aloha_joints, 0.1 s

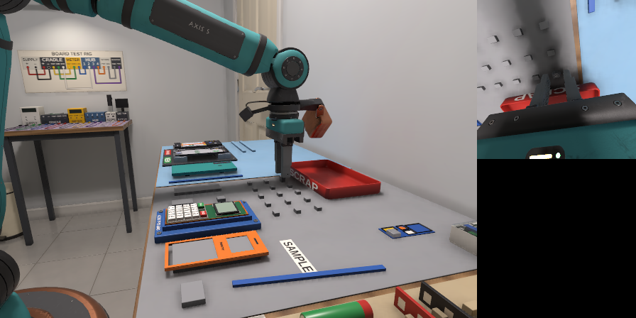R joints -6 9 103 0 68 0, 725 72 28, 0 0 -100, -11 99 0, 26. Camera 547 -539 211, 12 96 -24, 99 -13 -2
[-0.108, 0.161, 1.792, -0.002, 1.186, 0.000, 0.23]

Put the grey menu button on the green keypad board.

[-0.108, 0.162, 1.800, -0.002, 1.177, 0.000, 0.23]
